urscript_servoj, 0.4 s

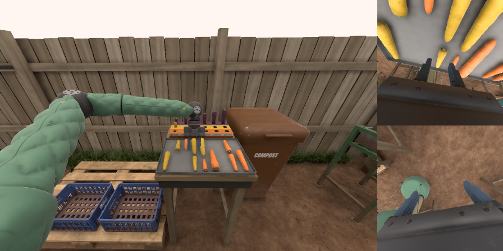R joints 34 126 -26 124 122 -85 14, 426 -606 294, 0 0 -100, 0 -100 0, 110. L joints 102 38 -105 104 -60 87 -106, 686 104 74, -39 -7 -92, 22 -97 -1, 41. Torso joints 511. Base. Head 12 27. Camera 148 16 499, 87 19 -46, 21 -98 0
servoj([0.5996, 2.1999, -0.4516, 2.1569, 2.1241, -1.4785, 0.2367]) # right
rq_move(0) # right
servoj([1.7860, 0.6660, -1.8331, 1.8147, -1.0521, 1.5181, -1.8422]) # left
rq_move(159) # left
set_torso([0.511])
set_base([0.000, 0.000, 0.0000])
set_head([0.2126, 0.4732])

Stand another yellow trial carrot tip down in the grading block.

servoj([0.6008, 2.2004, -0.4527, 2.1572, 2.1243, -1.4783, 0.2362]) # right
servoj([1.7563, 0.6572, -1.8141, 1.7896, -0.9735, 1.5529, -1.8731]) # left
set_base([0.000, 0.000, -0.0002])
